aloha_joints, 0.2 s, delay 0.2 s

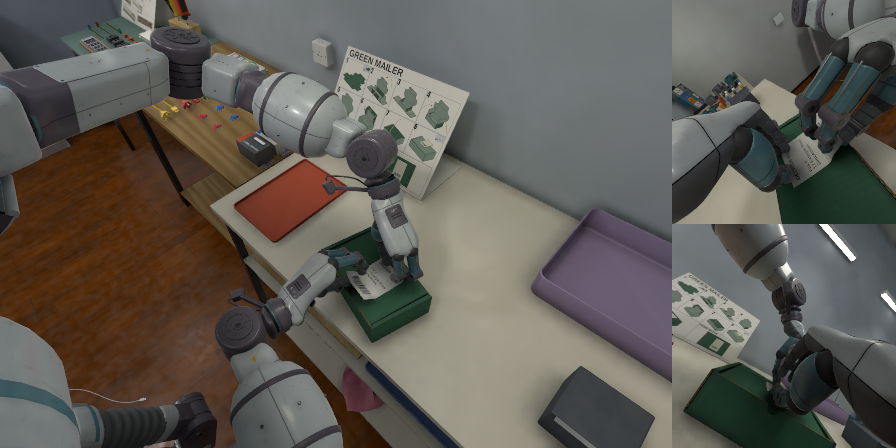R joints 49 37 -84 127 -56 -87 88, 535 -8 108, 76 0 -65, 65 -1 76, 21, tips 22 38 153, 30 79 154, 5 79 154. L joints 97 34 -97 98 100 -47 -44, 625 -42 90, 1 0 -100, 14 99 0, 23, tips 22 -37 152, 30 -80 154, 6 -83 154. Torso joints 488. Base. Camera 295 -381 778, 33 57 -75, 81 -58 -7
[1.697, 0.590, -1.699, 1.709, 1.749, -0.813, -0.762, 0.20, 0.022, -0.037, 0.152, 0.030, -0.080, 0.154, 0.006, -0.083, 0.154, 0.848, 0.639, -1.465, 2.216, -0.984, -1.510, 1.528, 0.17, 0.022, 0.038, 0.153, 0.030, 0.079, 0.154, 0.005, 0.079, 0.154, 0.488, 0.000, 0.000, 0.000]

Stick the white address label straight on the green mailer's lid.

[1.692, 0.591, -1.702, 1.706, 1.746, -0.809, -0.766, 0.24, 0.021, -0.034, 0.153, 0.030, -0.082, 0.154, 0.006, -0.083, 0.154, 0.854, 0.682, -1.465, 2.231, -0.978, -1.496, 1.554, 0.18, 0.022, 0.037, 0.153, 0.030, 0.079, 0.155, 0.005, 0.079, 0.154, 0.487, 0.000, 0.000, 0.000]
